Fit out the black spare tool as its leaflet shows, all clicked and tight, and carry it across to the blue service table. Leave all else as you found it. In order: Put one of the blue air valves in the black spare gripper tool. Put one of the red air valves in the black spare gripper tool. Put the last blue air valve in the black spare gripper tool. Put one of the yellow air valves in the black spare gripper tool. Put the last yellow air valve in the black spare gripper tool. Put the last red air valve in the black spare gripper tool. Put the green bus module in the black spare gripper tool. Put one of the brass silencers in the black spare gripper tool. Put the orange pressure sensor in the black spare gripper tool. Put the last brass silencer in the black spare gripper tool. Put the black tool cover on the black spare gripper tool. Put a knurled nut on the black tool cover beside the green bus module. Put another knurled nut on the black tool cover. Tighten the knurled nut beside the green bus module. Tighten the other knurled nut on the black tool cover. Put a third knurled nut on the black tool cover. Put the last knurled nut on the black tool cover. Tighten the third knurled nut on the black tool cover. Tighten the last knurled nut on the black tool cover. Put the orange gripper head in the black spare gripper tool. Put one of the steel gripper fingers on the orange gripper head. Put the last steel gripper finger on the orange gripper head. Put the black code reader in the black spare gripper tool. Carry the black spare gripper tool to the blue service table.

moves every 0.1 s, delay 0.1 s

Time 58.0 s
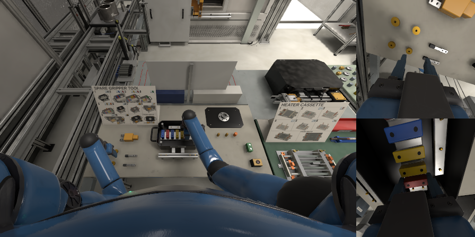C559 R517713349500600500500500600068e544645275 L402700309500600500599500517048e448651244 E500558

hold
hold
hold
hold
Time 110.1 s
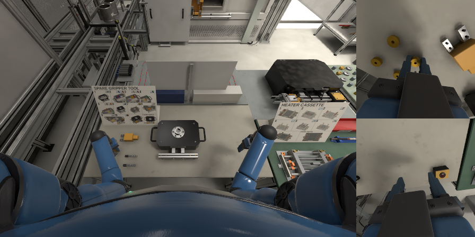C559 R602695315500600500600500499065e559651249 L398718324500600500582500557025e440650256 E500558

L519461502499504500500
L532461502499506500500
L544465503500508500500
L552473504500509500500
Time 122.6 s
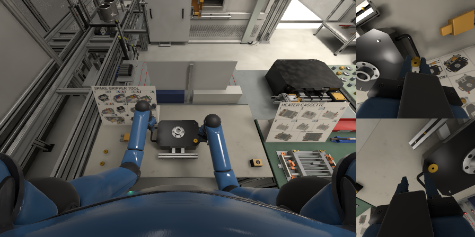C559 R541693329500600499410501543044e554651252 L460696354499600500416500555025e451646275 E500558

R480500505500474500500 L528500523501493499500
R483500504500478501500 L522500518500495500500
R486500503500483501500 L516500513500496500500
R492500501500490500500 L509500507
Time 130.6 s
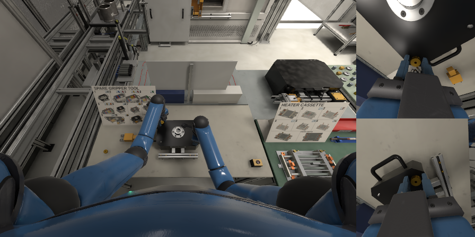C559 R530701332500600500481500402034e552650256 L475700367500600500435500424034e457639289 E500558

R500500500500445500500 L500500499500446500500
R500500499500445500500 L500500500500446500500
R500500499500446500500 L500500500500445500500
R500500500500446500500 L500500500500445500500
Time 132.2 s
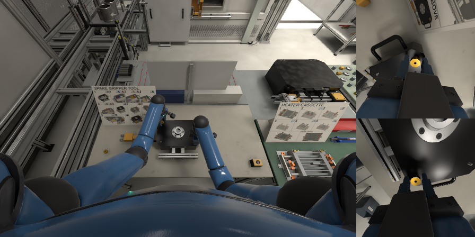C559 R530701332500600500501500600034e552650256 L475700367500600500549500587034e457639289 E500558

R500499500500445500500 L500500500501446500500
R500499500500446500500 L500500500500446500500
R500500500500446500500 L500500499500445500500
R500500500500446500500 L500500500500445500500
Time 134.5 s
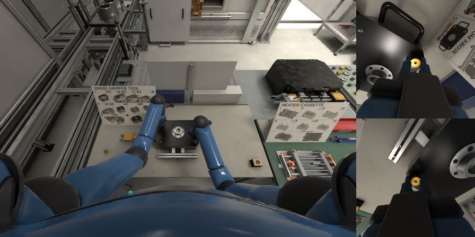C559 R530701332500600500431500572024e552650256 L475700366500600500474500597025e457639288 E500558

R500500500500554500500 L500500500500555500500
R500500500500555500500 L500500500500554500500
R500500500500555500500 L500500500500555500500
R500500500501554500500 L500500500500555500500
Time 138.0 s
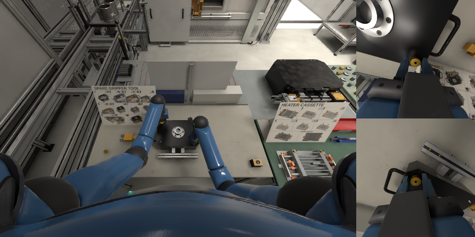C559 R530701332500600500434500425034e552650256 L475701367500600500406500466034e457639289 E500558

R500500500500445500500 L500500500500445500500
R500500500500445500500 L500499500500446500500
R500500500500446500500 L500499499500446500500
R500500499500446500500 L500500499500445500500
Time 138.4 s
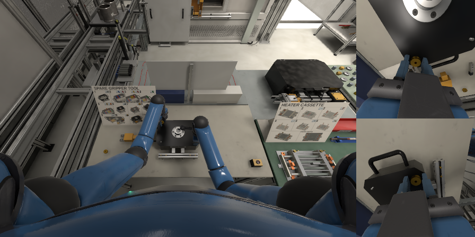C559 R530701332500600501501501400034e552650256 L475700367500600500452500412034e457639289 E500558

R500500499500445500500 L500500500500445500500
R500499500500445500500 L500500500500446500500
R500499500500446500500 L500500500500446500500
R500500500500446500500 L500500500500445500500
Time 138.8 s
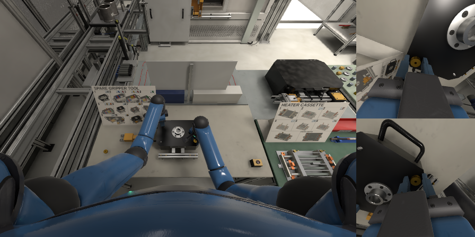C559 R530701332500600501575501434034e552650255 L475701367500600500533500406034e457639289 E500558

R500500500500446499500 L500499500500445500500
R500500500500445499500 L500499499500446500500
R500500500499445500500 L500500499500446500500
R500500499499446500500 L500500500500445500500
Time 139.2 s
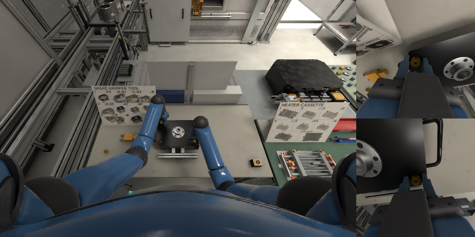C559 R530701332500600500599500511034e552650255 L475700366500600500592500461034e457639288 E500558

R500499500500446500500 L500500500500445500500
R500499500500445500500 L500500500500446500500
R500500500500445500500 L500500500500446500500
R500500500500446500500 L500499500500445500500
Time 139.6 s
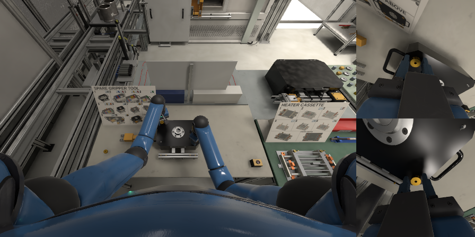C559 R530701332500600500559500581034e552650256 L475701367500600500591500542034e457639288 E500558

R500500500500446500500 L500499500500445500500
R500500500500445500500 L500499500500446500500
R500500500500445500500 L500500500501446500500
R500499499500446500500 L500500500501445500500
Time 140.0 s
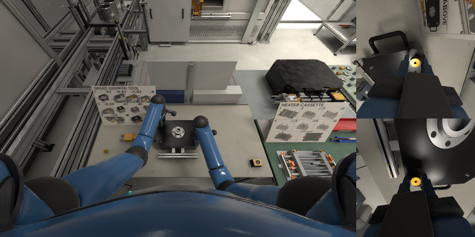C559 R530701332500600500479500598034e552650256 L475700367500600500530500595034e457639289 E500558

R500499499500446500500 L500500499500446500500
R500500500500445500500 L500499499500446500500
R500500500500445500500 L500500500500445500500
R500500500500446500500 L500500500500445500500
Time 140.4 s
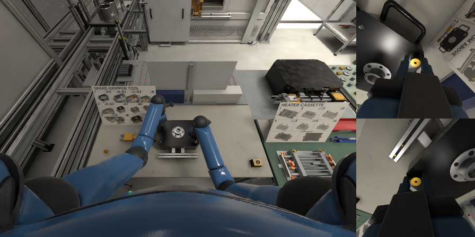C559 R530701332500600500409500541034e552650256 L475701367500600500441500581034e457639289 E500558

R500500500500450500500 L500500500500450500500
R500500500500469500500 L500499500501469500500
R500499500500489500500 L500499500501489500500
hold
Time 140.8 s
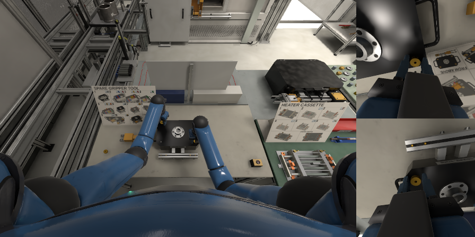C559 R530701332501600500400501494034e552650256 L475700367500600500410500544034e457639288 E500558

R500500500500500501477 L500500499500500500478
hold
R501500499
hold
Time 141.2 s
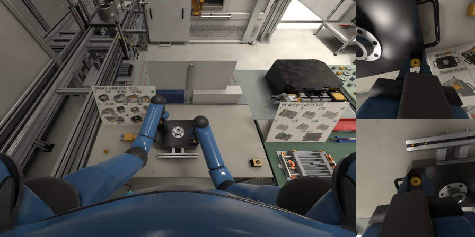C559 R530701332500600500400500494034e552650256 L475700366500600500410500543026e457639288 E500558

hold
hold
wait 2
R500500500500523499500 L500500500500523500500
R500500500500547499500 L500500500500547500500
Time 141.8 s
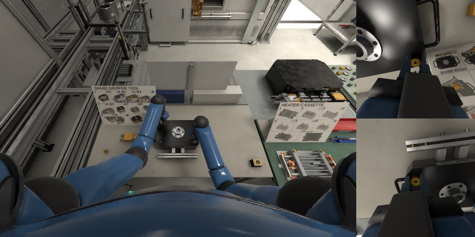C559 R530701332499600500400499494024e552650256 L475700366500600500410500543025e457639288 E500558

R500500500500554499500 L500500500500554500500
R500500500500554499500 L500500500499554500500
R501500500500554499500 L500500500500554500500
R501500500500555499500 L500500500500555500500
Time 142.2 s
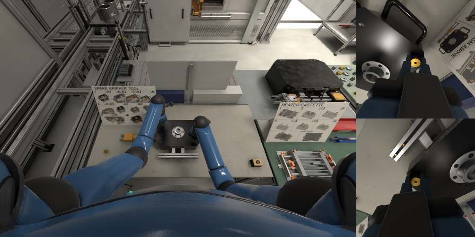C559 R530701332500600500423500564024e552650256 L475701367500600500464500593025e457639288 E500558

R501500500500555500500 L500500500500555500500
R501500500500555500500 L500500500500554500500
R501500500500555500500 L500500500500555501500
R501500500500554500500 L500500500500555501500
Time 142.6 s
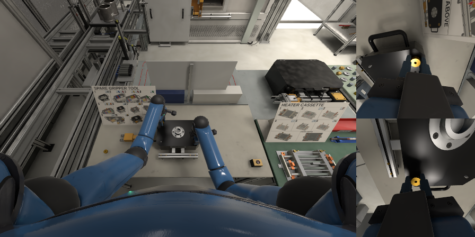C559 R530701332500600500496500600024e552650256 L475701367500600500545500589025e457639288 E500558

R501500500500554500500 L500500500500554500500
R501500499500555500500 L500500500500554500500
R500500499500555500500 L500500500500555500500
R500500499500552500500 L500500500500552500500
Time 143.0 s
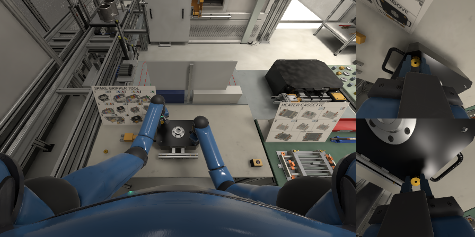C559 R530701332500600500572500570024e552650256 L475701366500600500596500527025e457639288 E500558

R500500499500539500500 L500500500500539500500
R500500499500525500500 L500500500500526500500
R500499499500519500500 L500500500500520500500
R500499499500518500500 L500500500500518500500
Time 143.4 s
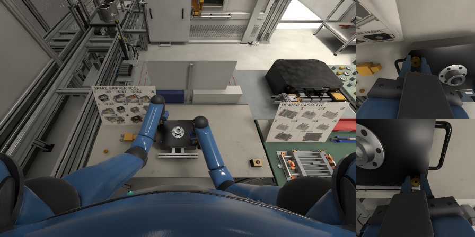C559 R530701332500600500599500517024e552650256 L475701366500600500594500466025e457639288 E500558

R500499499500518500500 L500500500500517500500
R500499499500518500500 L500500500500517500500
R500499499500518500500 L500500500500518500500
R500499499500518500500 L500500500500518500500
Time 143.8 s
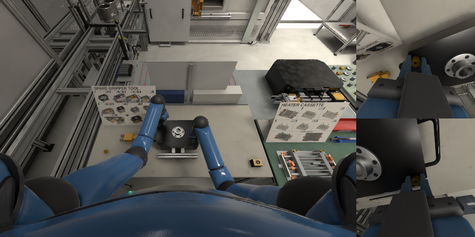C559 R530701332500600500599500489024e552650255 L475701366500600500582500442025e457639288 E500558

R500499499500518500500 L500500500500518500500
R500499499500518500500 L500500500500518500500
R500499499500518500500 L500500500500518500500
R500499499500520500500 L500500500500520500500
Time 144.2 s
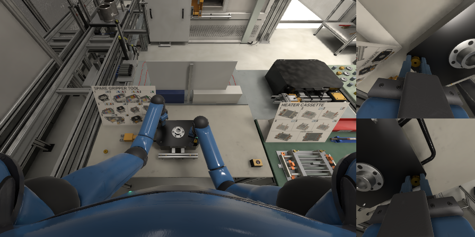C559 R530701332500600500592500462024e552650255 L475701366500600500562500422025e457639288 E500558

R500500499500533500500 L500500500500533500500
R500500499500547500500 L500500500500547500500
R500500499500553500500 L500500500500554500500
R500500499500552500500 L500500500500552500500
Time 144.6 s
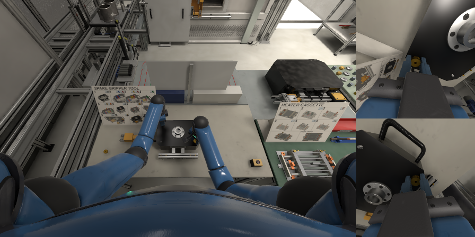C559 R530701332500600500562500422024e552650256 L475701366500600500517500401025e457639289 E500558

R500499499500539500500 L500500500500539500500
R500499500500525500500 L500500500500525500500
R500499500500520500500 L500500500500519500500
R500499500500518500500 L500500500500518500500
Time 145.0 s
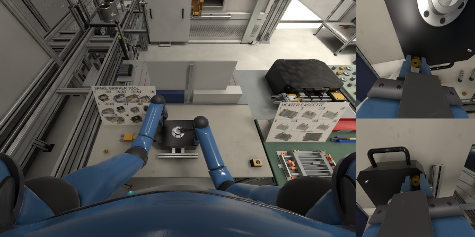C559 R530701332500600500507500400024e552650256 L475701366500600500458500409025e457639289 E500558

R500499500500518500500 L500500500500518500500
R500499500500521500500 L500500500500521500500
R500500500500533500500 L500500500500534500500
R500500500500547500500 L500500500500547500500
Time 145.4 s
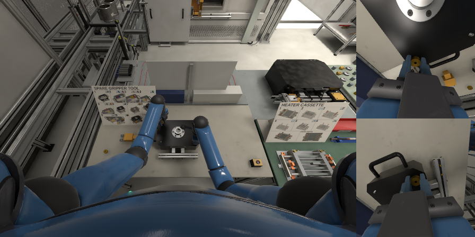C559 R530701332500600500477500403024e552650256 L475701366500600500433500426025e457639289 E500558

R500500500500553500500 L500500500500553500500
R500500500500550500510 L500500500500550500510
R500499500500532500500 L500500500500531500509
L500500500500511500500
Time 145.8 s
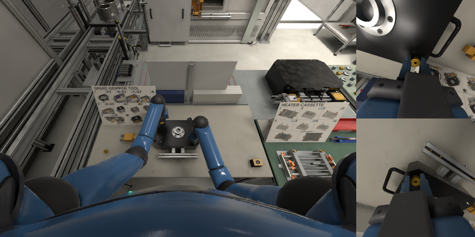C559 R530701332500600500418500443024e552650256 L475701367500600500400500490025e457639289 E500558

hold
hold
hold
hold
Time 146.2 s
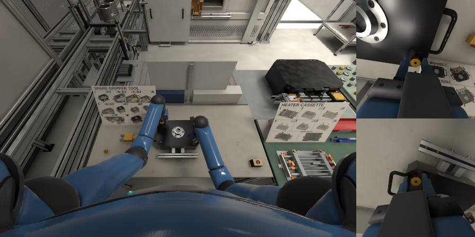C559 R530701332500600500413500451034e552650256 L475701366500600500400500500034e457639289 E500558

hold
R500500500500477500500 L500500500500477500500
R500500500500454500500 L500500500500454500500
R500500500500446500500 L500499500500446500500
R500500499500446500500 L500499500500445500500
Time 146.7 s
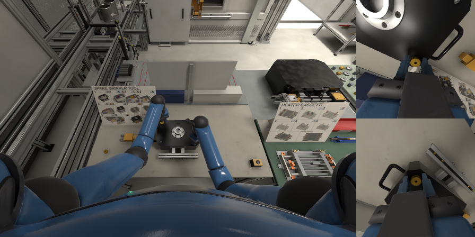C559 R530701332500600500442500418034e552650256 L475701367500600500410500457034e457639289 E500558

R500500499500446500500 L500500500500445500500
R500500500500445500500 L500500499500446500500
R500500500500445500500 L500499499500446500500
R500499500500446500500 L500500500500445500500
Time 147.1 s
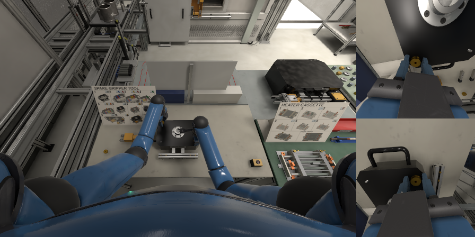C559 R530701332500600500522500402034e552650256 L475701366500600500471500404034e457639289 E500558

R500499499500446500500 L500500500500445500500
R500500499500445500500 L500500500500445500500
R500500500499445500500 L500500500500446500500
R500500500499446500500 L500500500500446500500
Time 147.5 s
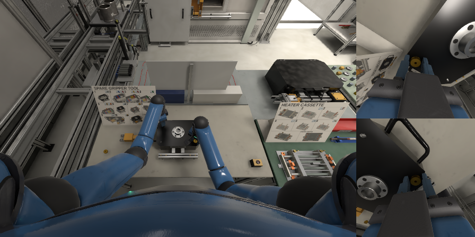C559 R530701332500600500591500460034e552650256 L475701367500600500560500420034e457639289 E500558

R500500500500446500500 L500499500500445500500
R500500500500445500500 L500499499500445500500
R500499500500445500500 L500500499500446500500
R500499500500446500500 L500500500500446500500
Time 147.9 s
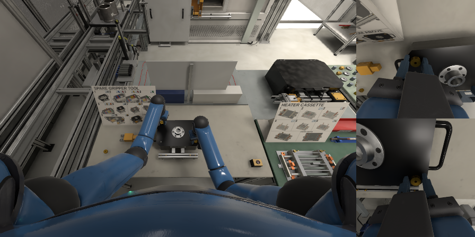C559 R530701332500600500595500531034e552650256 L475701366500600500598500481034e457639288 E500558

R500500499500446500500 L500500500500446500500
R500500500500445500500 L500500500500445500500
R500500500500445500500 L500500500500445500500
R500500500500446500500 L500499500500446500500
